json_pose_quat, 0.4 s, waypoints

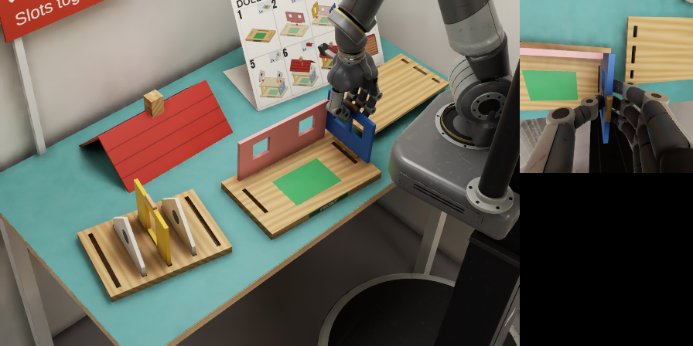R 361 -40 162, -3 -14 -99, -25 -96 14, 3, tips 0 -13 175, 30 13 178, 0 13 178, -30 13 178. Camera -325 1272 1443, 41 -57 -72, -79 -61 3
{"arm": {"position": [0.361, -0.040, 0.162], "rotation": [0.070, 0.989, -0.129, -0.008], "gripper": 0.003, "thumb": [0.000, -0.013, 0.175], "index": [0.030, 0.013, 0.178], "middle": [0.000, 0.013, 0.178], "ring": [-0.030, 0.013, 0.178]}}

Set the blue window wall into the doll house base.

{"arm": {"position": [0.362, -0.040, 0.159], "rotation": [0.067, 0.989, -0.129, -0.009], "gripper": 0.000, "thumb": [0.000, 0.012, 0.162], "index": [0.030, -0.001, 0.173], "middle": [0.000, -0.001, 0.173], "ring": [-0.030, -0.001, 0.172]}}
